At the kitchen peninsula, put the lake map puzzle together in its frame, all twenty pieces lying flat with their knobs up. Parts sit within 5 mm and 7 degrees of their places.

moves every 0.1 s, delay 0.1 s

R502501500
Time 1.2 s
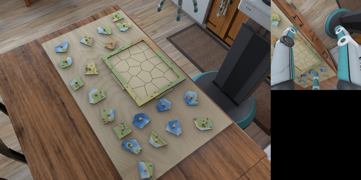C558 R548663466500600500554500416158t500410647i585472647m553573647r447573647l415472647e638541467

R502501501t500504500i496501500m498497500r502497500l504501500
R503504500500501500500t500507500i493502500m496494500r504494500l507502500
R505506495500504500500t500510500i491503500m494492500r506492500l509503500
R508507489500507500500t500510500i491503500m494492500r506492500l509503500
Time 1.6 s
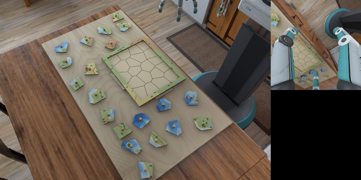C558 R548664466500600501553501415152t500416647i580474647m550568647r450568647l420474647e638541467

R514508480500510500500t500509500i490503500m494492500r506492500l510503500
R519509472500515500500t500506500i490504500m494492500r506492500l510504500
R524509462499520501500t500505500i490504500m494491500r506491500l510504500
R529509455499524501500t500505500i490504500m494491500r506491500l510504500
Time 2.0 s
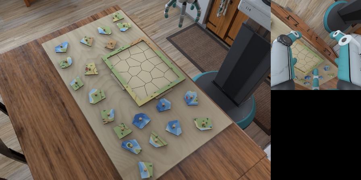C558 R556668452500600501532501405126t500427647i566479647m541557647r459557647l434479647e641540463

R531509451499526500500t500507500i490503500m494491500r506491500l510503500
R531509450499527499500t500507500i489503500m493491500r507491500l511503500
R531509450499527499500t500508500i489503500m493491500r507491500l511503500
R531509450499527500500t500508500i489503500m493491500r507491500l511503500
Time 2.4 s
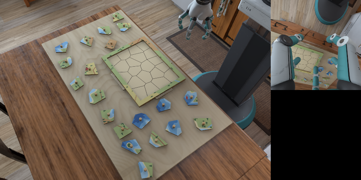C558 R569672430500600501492501400102t500436647i554482647m533546647r467546647l446482647e645539459

R531508449499527500500t500509500i489504500m493491500r507491500l511504500
R531508449499527500500t500509500i489504500m493491500r507491500l511504500
R531509450499526500500t500509500i489504500m493490500r507490500l511504500
R531509450499526500500t500510500i489504500m493490500r507490500l511504500
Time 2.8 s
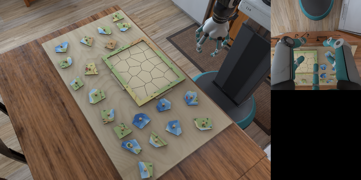C558 R580676410500600501457501410080t500446647i543486647m526537647r474537647l457486647e647540454

R531510449499527500500t500510500i489503500m493490500r507490500l511504500
R531510449499527499500t500511499i489503499m493490499r507490499l511504499
R531511450498527499500t500511499i488504499m493490499r507490499l512503499
R531513450499526500500t500511500i488504500m493490500r507491500l512503500
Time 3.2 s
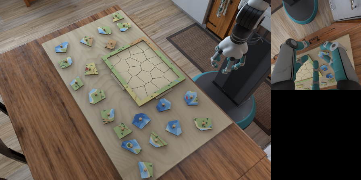C558 R595681384500600501421500438049t500460646i528491647m517523647r483523647l472491647e645542442

R530514450499526500500t500511500i495502500m497496500r503496500l505501500
R530516450499526500500t500511500i495501500m497496500r503496500l505502500
R527518455499524499500t500511500i497501500m498497500r502497500l503501500
R523519462499520499500t500502500i497501499m498498499r502498499l503501499
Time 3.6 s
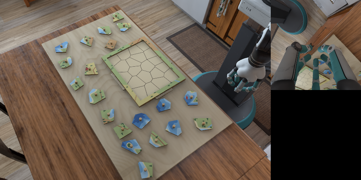C558 R607687365500600501405500468032t500472647i521493647m513518647r487518647l479493647e645546431

R517518473499515500500t500509495i484505492m490487492r510486492l516505492
R511516483499510500500t500502500i499500500m500499500r501499500l501500500
R506513492499505500500t500503501
R503509497499502500500
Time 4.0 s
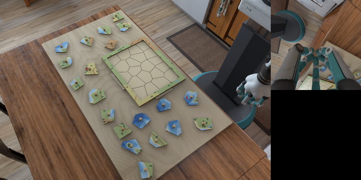C558 R613694354500600501401500488017t500479645i514495644m509512644r492512644l486495644e645552420

R502505500t500505497i493503496m495494496r504494496l507503496
Rt500501500i501500500m500501500r499501500l499500500
R501501502m501502501
hold
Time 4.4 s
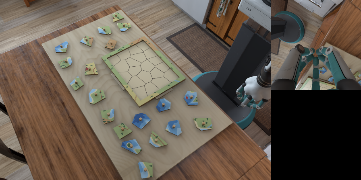C558 R613696353500600500401500489017t500481645i515495645m509513645r491513645l485495645e644554418

hold
Rr499501501
hold
R502499503
hold
